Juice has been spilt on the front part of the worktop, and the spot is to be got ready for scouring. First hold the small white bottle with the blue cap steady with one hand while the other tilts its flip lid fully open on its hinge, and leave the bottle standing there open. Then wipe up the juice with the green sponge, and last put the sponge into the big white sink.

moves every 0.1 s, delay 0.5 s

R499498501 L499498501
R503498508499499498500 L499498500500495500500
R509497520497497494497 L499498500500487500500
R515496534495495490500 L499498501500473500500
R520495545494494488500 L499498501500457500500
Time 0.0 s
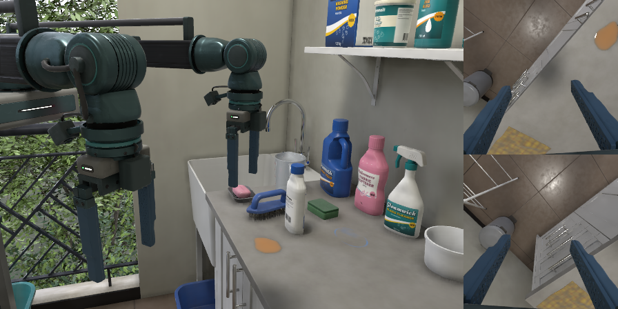C517 R459568357499600501549500587080e438505369 L502568430500600500549500587080e480505444

R523493550494493487500 L499498501500448500500
R524492551494492487497 L499498500500445500500
R523490550495492486500 L499498500500444500500
R523488551496493486500 L499498501500444500500
R523487551496493486500 L502498511498455502500
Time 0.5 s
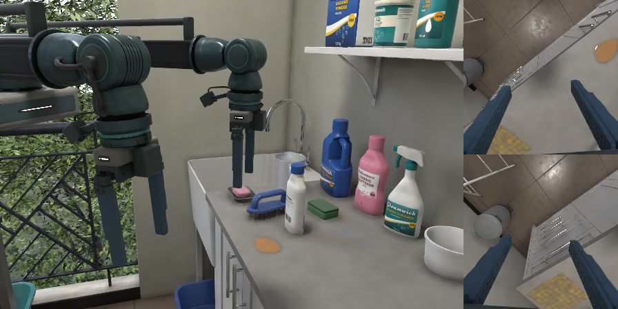C517 R465568366509599496544500590077e437505378 L502568430500600500522500598080e480505443

R523485551496492486496 L508497528494472505500
R523484552497492486500 L512496540490483507500
R523483552497492486500 L513495543489487507500
R523481550498493486500 L513493541489488507500
R522480550498493485497 L514492541488488506500
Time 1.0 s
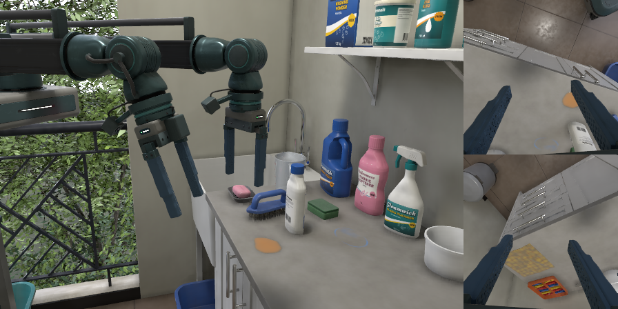C517 R478564393533594489532500595074e433505406 L502568431499600500430500572080e480505443

R521479550498492486500 L514491541488488505500
R521478550498492486500 L514490541488488505500
R521476550499493486500 L515488541488488505500
R521475550500493486496 L515487541488488504500
R520475549500493486500 L514486540488488503500
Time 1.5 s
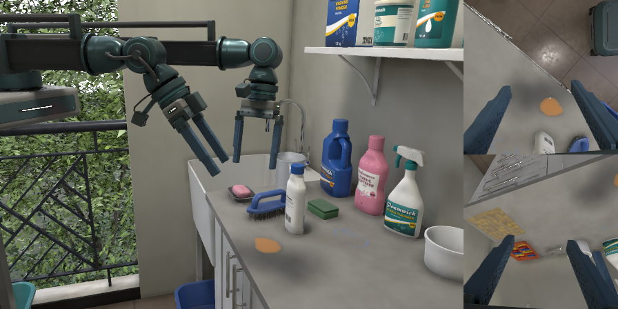C517 R491556420557581489519500598068e431505428 L509566451489597480412500547080e491505469

R520474548500492486500 L514485540488488502500
R519473549500492486500 L516483540487488502500
R519473548501493486497 L516482540487488502500
R519472548501493486500 L516481540487488501500
R519471548502493486500 L516481540487488500500
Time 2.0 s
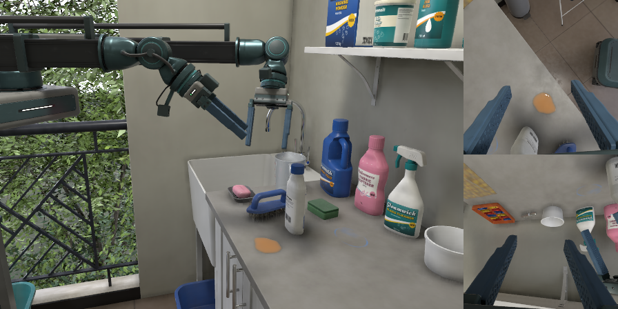C517 R504545446577564496505500600063e431505447 L518561473488589457404500526080e500505500

R518470548502493486500 L516479541487488500500
R517470548502493486497 L516478542487488499500
R517469548502493487500 L516477541488487498500
R517469548503493487500 L516476540488488498500
R515472541503493489500 L514478535489490498500
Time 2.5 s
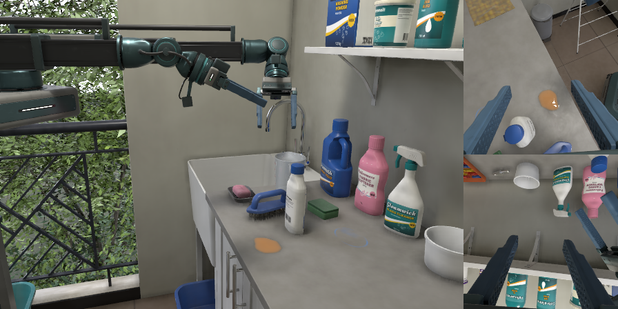C517 R516533472590544507492500600060e434505464 L528553495497576435400500504080e504505531

R511478531502495491500 L511482527492492498500
R506485518501497494500 L506488516495495499500
hold
hold
hold
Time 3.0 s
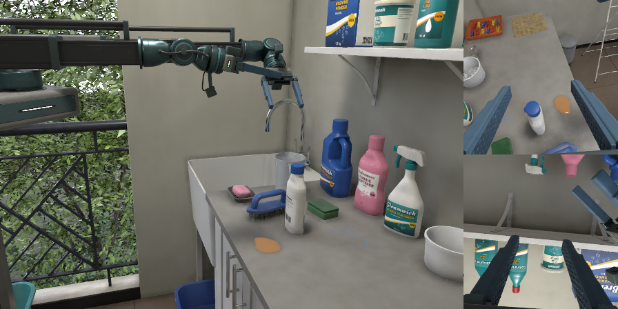C517 R526518497596521520480500598057e441505479 L537543516514559421402500482080e503505558

hold
R498498500
hold
R497497500 L498497500
hold
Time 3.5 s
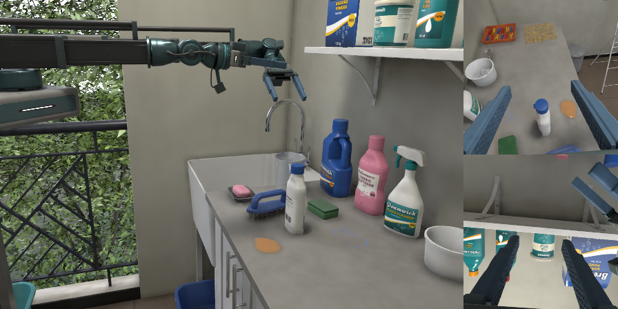C517 R529514504596514524476500597057e445505484 L540539522519554418403499477080e503505567

hold
hold
R498498499 L499498499
R498500499 L499500499
R498504499e500507500 L498504499e499507500
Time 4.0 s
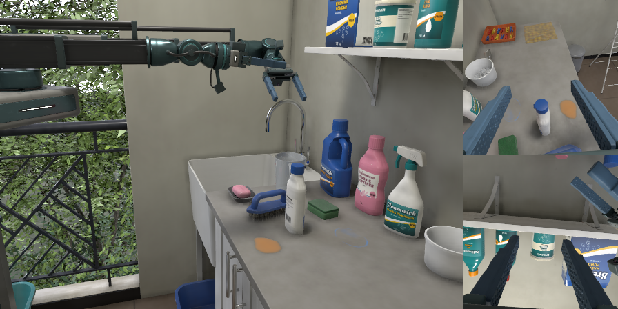C517 R529514504596514524476500597057e444505484 L540539522519554418403500477080e503505567

R498509499e500512500 L498509500e499512501
R498513499e500516500 L498513500e499516501
R498517500e500519500 L498517500e499519500
R498521500e501521501 L498520499e499521499
R498525500e501523501 L498524499e500523499
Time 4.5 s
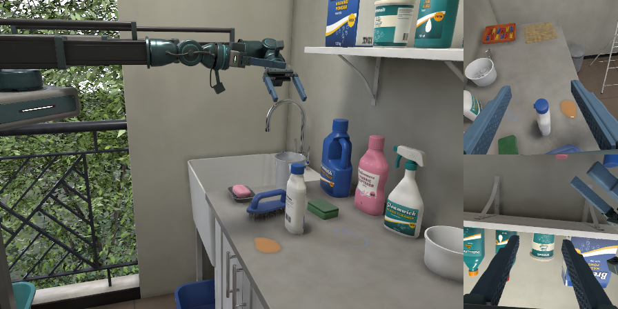C517 R529515504596514524476500597057e444505484 L540540522519554418403500477080e503505567

R498526499e501523500 L499526499e500523498
R498524499e501522500 L499525500e500522499
R498524499e501523500 L498524500e500523499
R498522499e501522500 L498522500e499522500
R498523500e501522501 L498523499498499499500e499522499
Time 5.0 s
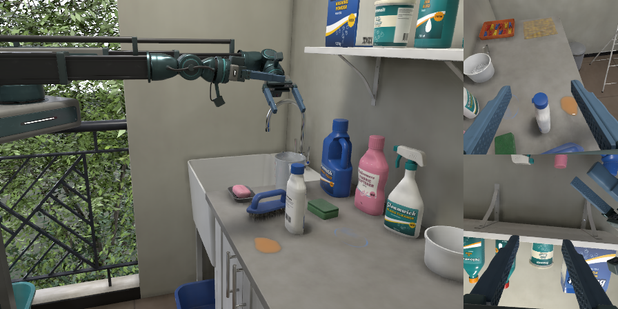C517 R529524504596514524476500597057e444514484 L540550522519554418403500477080e503514567

R498523500e501522501 L498523499e500522499
R499523500e501523501 L498523499e501523500
R499522499e501522500 L499523500e502522501
R498523499e501522500 L499523500e502522501
R498523499e500523500 L498523500e502523500
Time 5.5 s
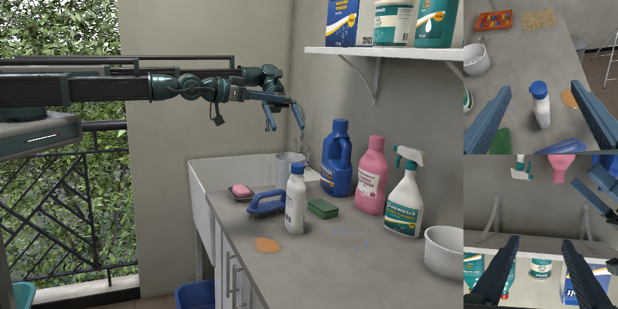C517 R529537504596515524476500597057e444526484 L540563522519556419403500476080e503526567

R498523499501500498500e501523500 L498523500e501523500
R498523500e501522500 L498523500e501522500
R498522500e501522501 L499523499e502522500
R499522500e501523501 L499522499e502523500
R499524499e501523500 L499523499e502523500
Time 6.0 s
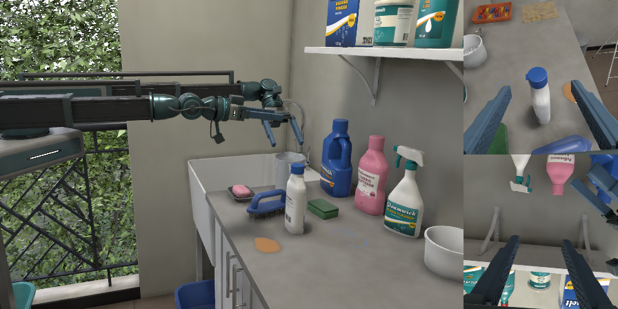C517 R529550504596515524476500597057e444539484 L540576522520556419403500476080e503539567

R498523499e501522500 L498522500e501522501
R498522499e500522500 L498523500e501522500
R498523500e501522501 L498523500e501522500
R499524500e501522501 L499524499e502522500
R499523500e501523500 L499523499e502523500
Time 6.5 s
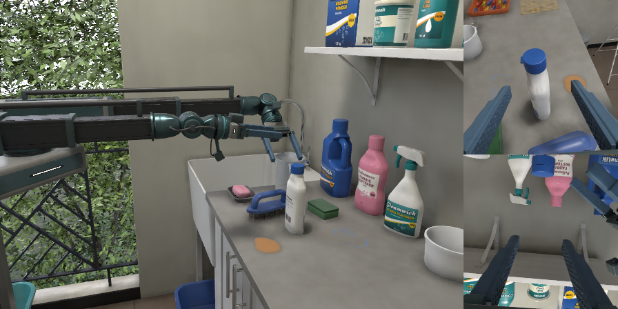C517 R529562504596515524476500597057e444551484 L540588522520555419403500476080e503551567

R499523499e501523500 L498523500e501523500
R498521499e500522500 L498521500e501522501
R498518499e500523500 L498518500e501523502
R498514499e500520500 L499514500e501520502
R499509500e500513500 L499509500e501513502
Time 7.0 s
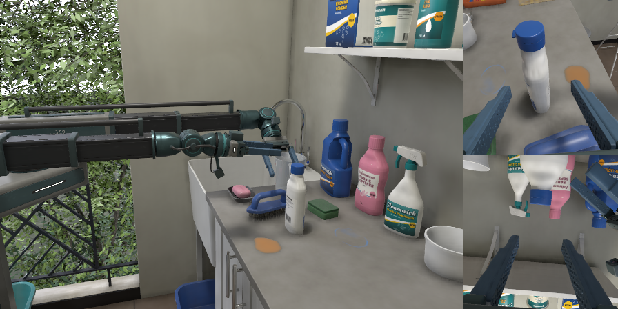C517 R529575504596515524476500597057e444564484 L540601522520556419403500476080e503564567

R498504500e501506501 L499504499e502506500
hold
hold
L498497500
R499498499
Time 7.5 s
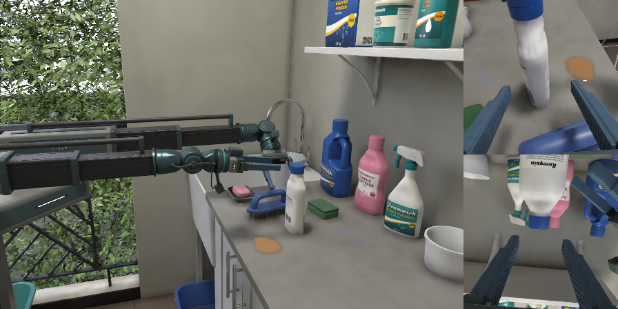C517 R529585504596513524476500597057e444576484 L540611522520554418403500476080e503576567

hold
L501497497
L505498492
L508498486
L509498480
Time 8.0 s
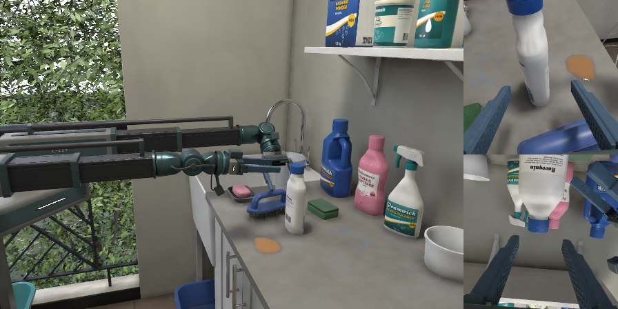C517 R529586504596513524476500597057e444578484 L540612522520554418403500476080e503578567

L508497476
L506497476
L504497479
L503497483
L501498489
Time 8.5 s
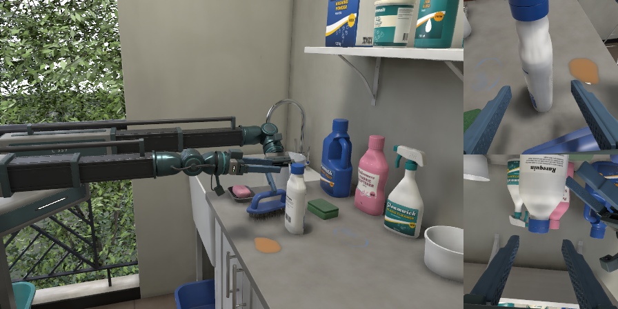C517 R529586504596514524476500597057e444578484 L543612518520554418403500476080e505578565

hold
L499497498
L499497500500500500460
L499497500500500500460
L498498500500500500460
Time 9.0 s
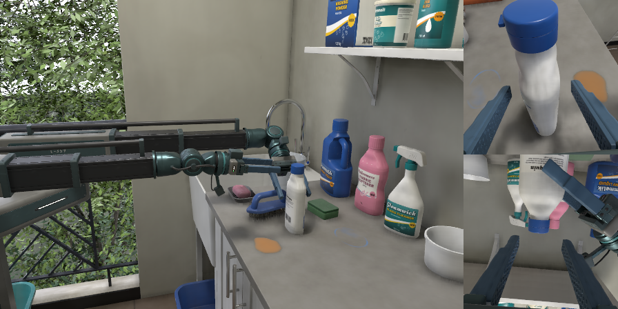C517 R529586504596514524476500597057e444578484 L546612508520554418403500476080e508578555

hold
L499497499
L499497499500500500460
L499497499500501500460
L498498500500500500490
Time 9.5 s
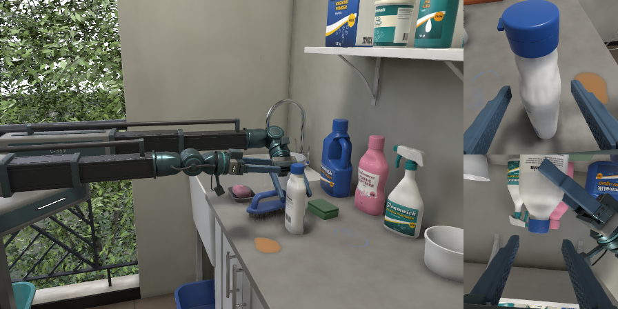C517 R529586504596514524476500597057e444578484 L546612507520554418403500476080e508578554

L498498500500500500490
L498498500500500500490
hold
hold
hold
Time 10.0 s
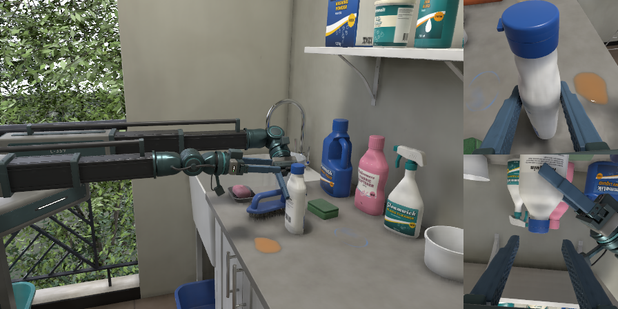C517 R529586504596514524476500597057e444578484 L546612507520554418403499476045e509578554

hold
hold
hold
hold
L498497499
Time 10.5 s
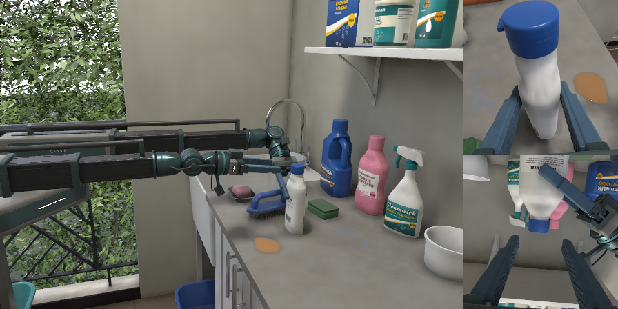C517 R529586504596514524476500597057e444578484 L546612507520554418403500476045e508578554

L497497499
hold
hold
hold
R508498501
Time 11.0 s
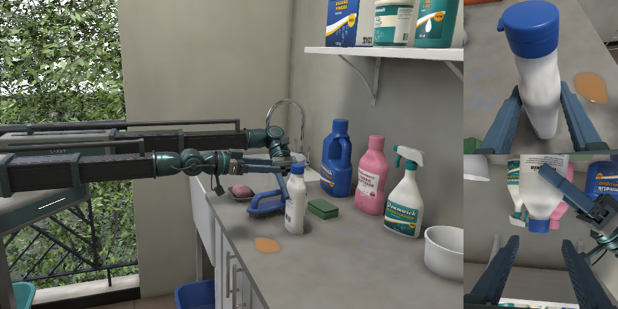C517 R529586504596514524476500597057e444578484 L546612507520554418403500476045e508578554

R517498503
R525498505 L499497500
R527497506
R527497507
R523498506
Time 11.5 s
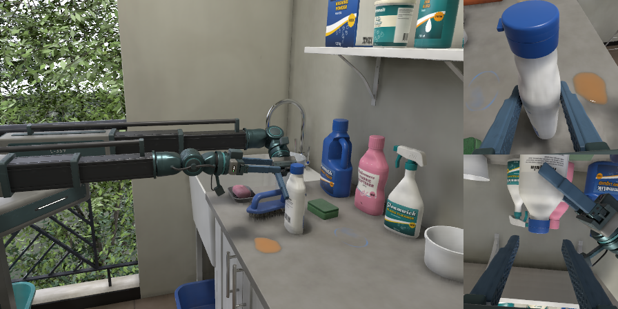C517 R529586504596514524476500597057e444578484 L546612507520554418403500476045e508578554

R518498505
R512498503
R506497502
hold
hold
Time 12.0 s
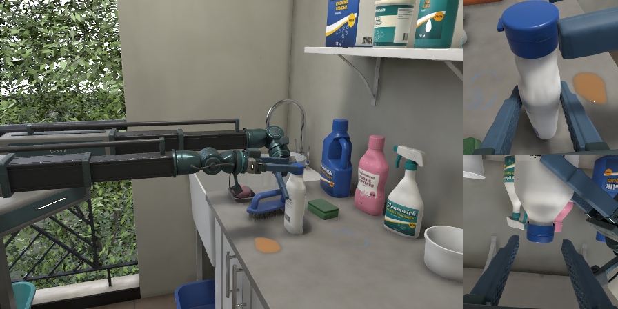C517 R543586507596513524476500597057e457578487 L546612507520554418403499476045e508578554

R498498499500500500495
L499497499500500499500
R498497499500500500495
R498497500500500500495
L499497500
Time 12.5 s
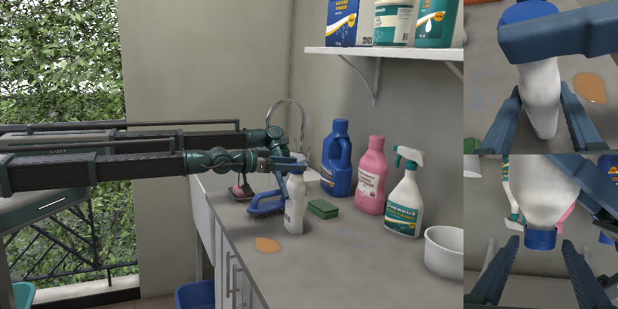C517 R548586508596513524476500597057e463578488 L546612507520554418403499476045e508578554

R499498500500500500495
hold
R499497499500500500495
hold
R498497500500500500495
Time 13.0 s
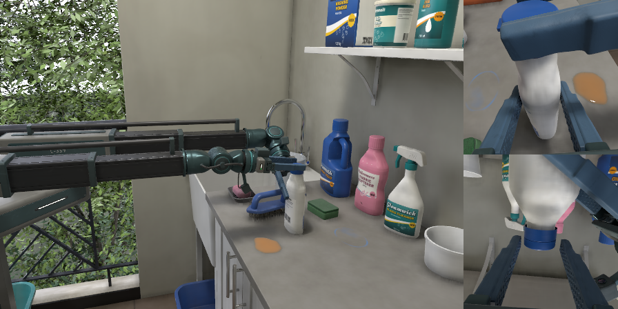C517 R548586508596513524476500597052e463578488 L546612507520554418403500476045e508578554

hold
R498498500500500500495
R498498500
R498498500500500500495
R498497500500500500504
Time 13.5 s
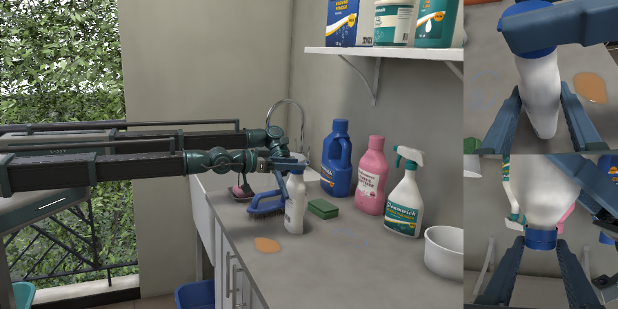C517 R548586508596513524476500597040e463578488 L546612507520554418403500476045e508578554

R498496500500500499500
R497494500
R495492499501500498500
R493490499501500497500
R492488499501500496500
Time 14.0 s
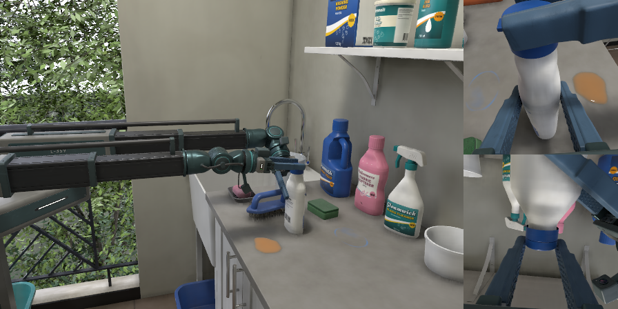C517 R548586508596513524476500597040e463578488 L546612507520554418403500476045e508578554

R491490498501500497500
R490492497501500498500
R488494496501500499500
R487496497
R487499497
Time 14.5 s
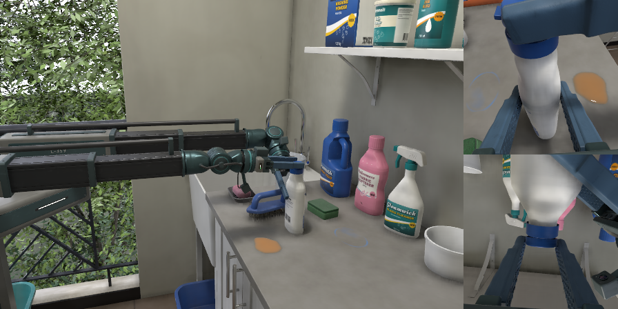C517 R547585508597510524476500597040e462578488 L546612507520554418403500477045e508578554

R487501498
R488504498498500503500
R489507497498500504500
R491509496498500505500
R494509496498500504500
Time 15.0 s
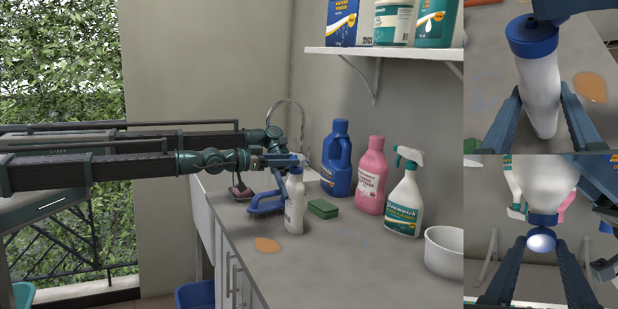C517 R543582507597507524476499597040e458577487 L545612507521554418403502476045e507577554

R496508497498500504500
R497508497498500504500
R498507497498501504500
hold
hold
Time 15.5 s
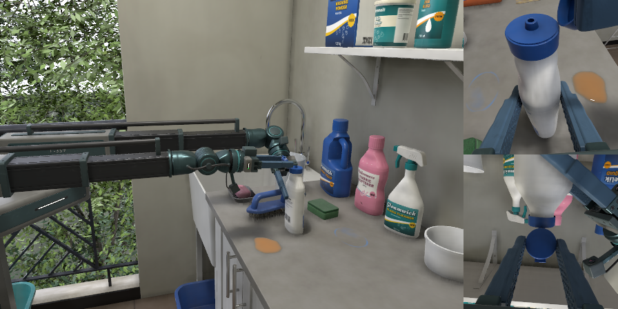C517 R539584507596510524476499597040e454577486 L545612507520554418403501477045e508577554

hold
R500502498499501501516
hold
hold
hold
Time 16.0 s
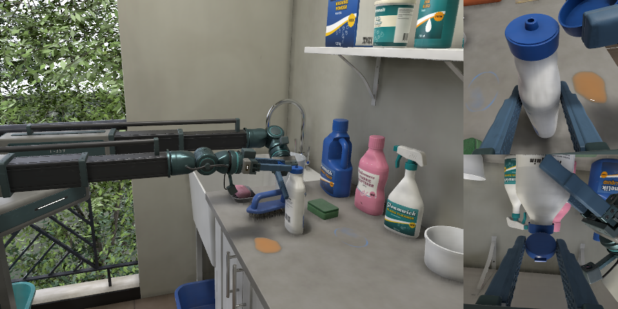C517 R538587506596514524476500597040e453577486 L546612507519554418403500477045e509577554

R499501498500500501500
R499499498
R493499497 L498497499500500500535
R482499495
R468499491
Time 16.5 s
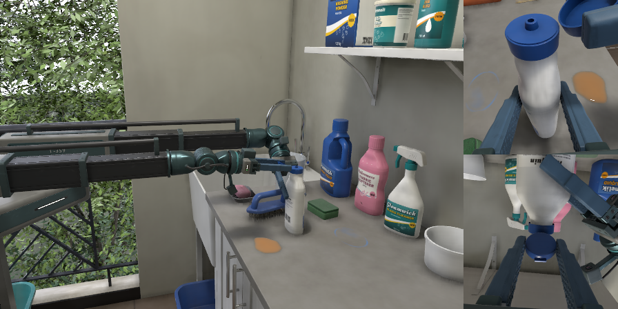C517 R538587506596515524476500597045e453577486 L546612507519554418403500477045e509577554

R458498488 L498497500
R454498483
R455498476
R459499468500500500500
R466499461
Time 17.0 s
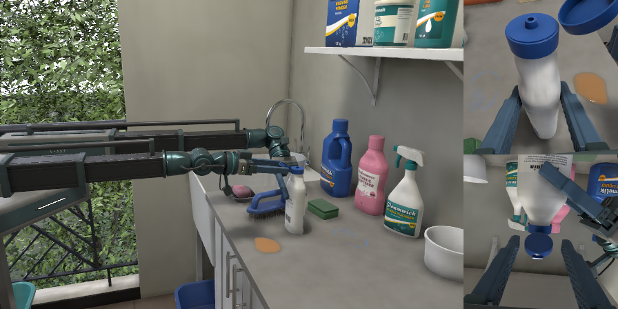C517 R533588505596515524476500597056e450578485 L546612507520554418403500476048e508578554

R472499454500501500500 L497497504
R477500450500501501500 L495498512
R481500448 L494494520498500499500
R483500447 L495487526495500497500
R484500446499500500500 L497477526490500495500
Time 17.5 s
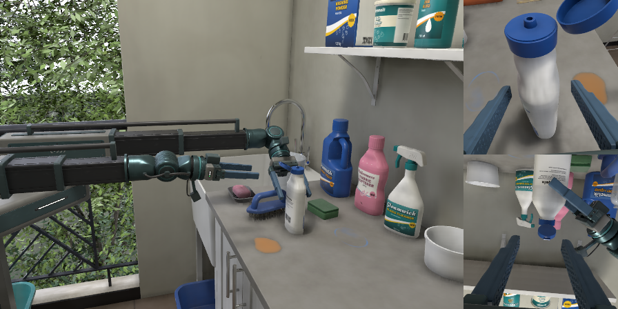C517 R511588493596516524476500597056e428578476 L546612507520554418403500476080e508578554

R485500447 L501467519486501494500
R487499452500500500500 L504461514483501493500
R489499462 L505458510482501492500
R492499477 L510460509484501491500
R496499490 L518466511487500491500
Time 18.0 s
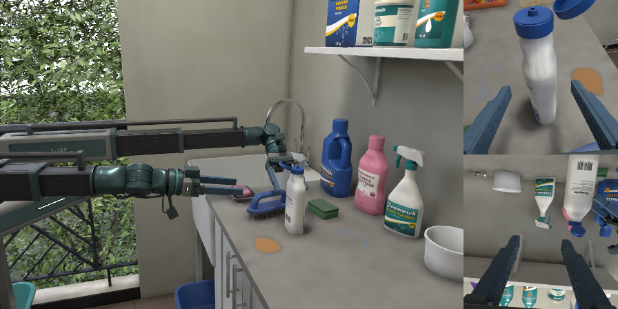C517 R500588467596517524476499597056e416578454 L544609516521549416403501476080e506578562

L526483511495497493500
L530509507507494496500
L529527503515493500500
R498499499500500500500 L525534502518493502500
L522535503518492504500
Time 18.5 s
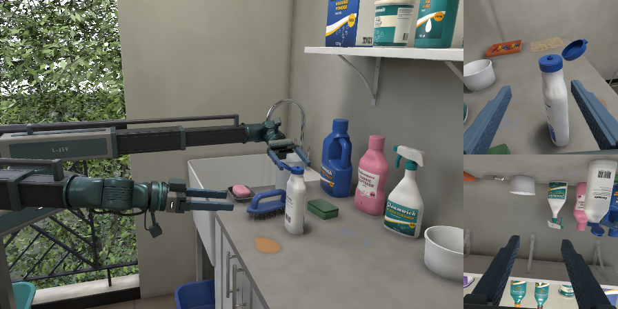C517 R494588448596517524476500597056e410578436 L548591523524520405403507477080e508578574

L520534503518492504500
R499498500 L519534502519492505500
L519533502519492505500
L519531503518492505500
L519528503518492505500
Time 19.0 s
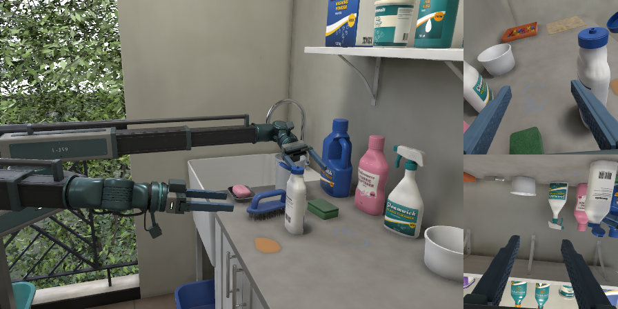C517 R495589448596517524476500597056e410578436 L564600526534535413406515469080e517578575

L516523503516492505500
L512517502513494504500
L506509502508496503500
L502502501
hold
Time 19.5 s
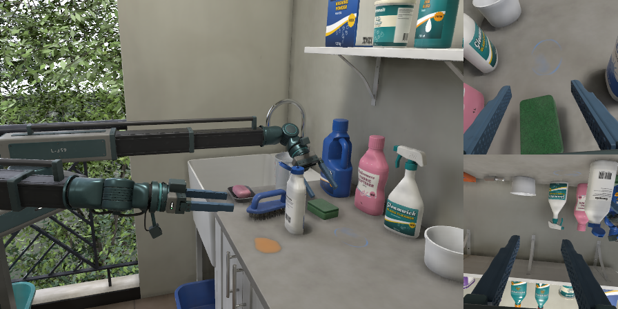C517 R495589448596517524476500597056e410578436 L575618527541564435410519461080e523578565

hold
hold
hold
hold
hold
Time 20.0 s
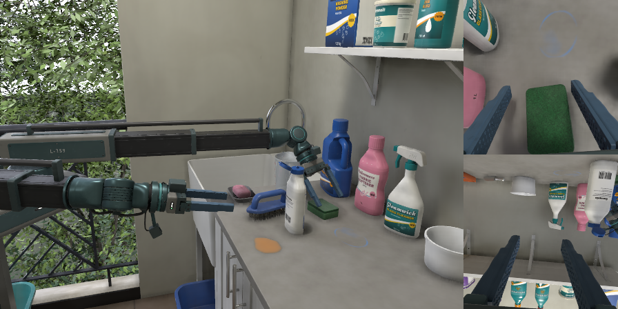C517 R495589448596517524476500597056e410578436 L580625529542575449412520458080e528578557

hold
L498503502504499501500
L496508506508499503500
L495512509511498505500
L494514511513497505500
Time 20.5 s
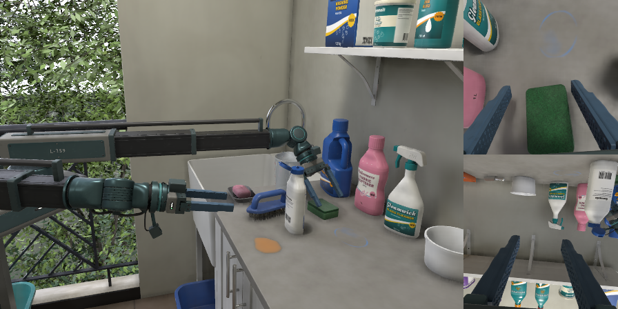C517 R495589448596517524476500597056e410578436 L580625528542575449412520458080e528578557

L493513511514496505500
L493511511514497505492
L495508509512497505500
L496505506509498504500
L497501503505499502492
